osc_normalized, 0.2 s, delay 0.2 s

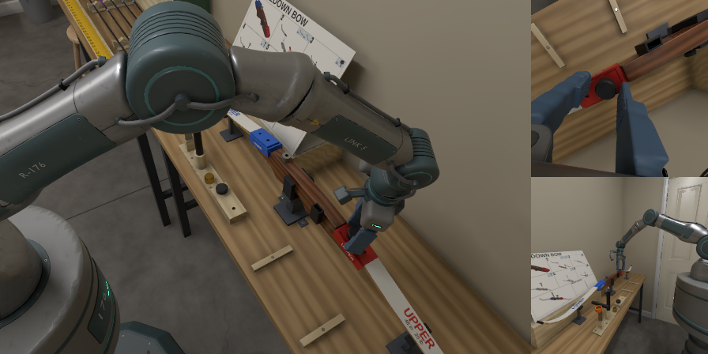R 696 18 169, -6 20 -98, 43 89 15, 45. Base. Camera 389 -381 843, 17 63 -76, 97 -23 3

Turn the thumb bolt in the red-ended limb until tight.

[-0.049, -0.010, 0.000, 0.046, -0.132, 0.620, 0.00, 0.000, 0.000, 0.000]
